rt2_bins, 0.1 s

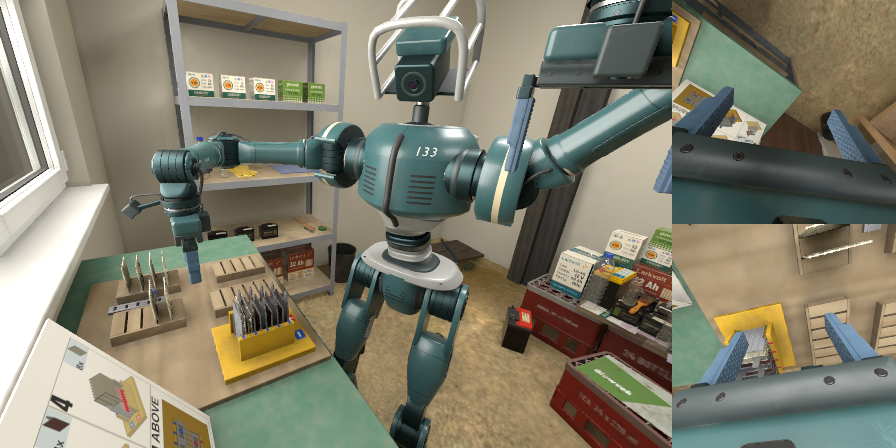R 481 -273 1028, -2 1 -100, -39 -92 0, 90. L 372 309 1306, 0 0 -100, 0 100 0, 110. Base. Camera 755 288 1350, -76 -54 -36, -59 80 5

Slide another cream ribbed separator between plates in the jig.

0 136 108 126 128 129 128 47 128 128 128 128 128 128 0 128 128 128
